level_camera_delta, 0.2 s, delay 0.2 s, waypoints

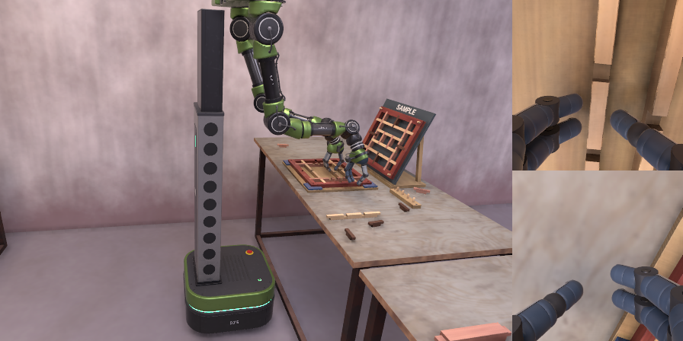R 488 603 1573, 0 100 0, -65 0 76, 23, tips 0 -21 145, 12 19 147, -12 19 147. L 444 646 1857, -2 100 0, 98 2 22, 23, tips 0 19 145, 12 -21 147, -12 -20 147. Base. Camera 677, 2 34 94, 100 -5 0

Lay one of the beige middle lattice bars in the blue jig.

R500500500500501500501t500500500i500500500m500500500 L500490500500500499499t500500500i500501499m500501500 B500500500
